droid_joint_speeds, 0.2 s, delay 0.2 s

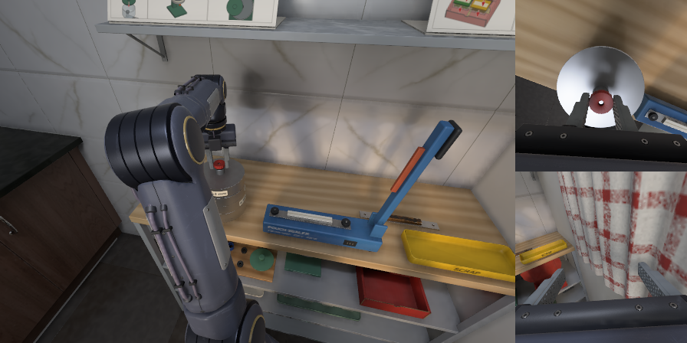R joints 69 -24 -23 124 64 84 60, 233 -432 1105, 96 9 -28, 9 -100 -1, 110. L joints 35 3 -17 80 -12 82 -173, 270 567 1039, 0 0 -100, 85 -53 0, 35. Torso joints 443. Base. Head 52 40. Camera 23 68 1467, 47 60 -64, 79 -62 0

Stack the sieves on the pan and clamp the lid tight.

[0.00, 0.00, 0.00, 0.00, 0.00, 0.00, 0.00, 0.00, 0.00, 0.00, 0.00, 0.00, 0.00, 0.00, 0.00, 0.59, 0.000, 0.000, 0.000, 0.00, 0.00, 0.00]
